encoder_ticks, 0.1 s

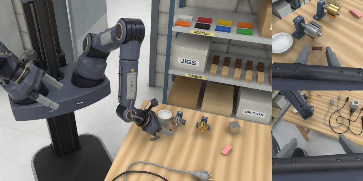R joints -20 3 -11 115 32 45 96, 412 -73 308, 28 68 -67, 94 -35 4, 110. L joints -6 57 -9 106 -92 63 157, 480 348 24, 18 78 -60, 98 -22 0, 43. Torso joints 513. Camera 1224 -185 904, -71 37 -60, 45 89 0
1826,2079,1923,3360,2408,2562,3136,110,1982,2692,1942,3249,1005,2766,3831,43,513

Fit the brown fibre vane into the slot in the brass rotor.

1826,2078,1923,3360,2408,2562,3136,110,1992,2699,1935,3243,993,2757,3835,43,513
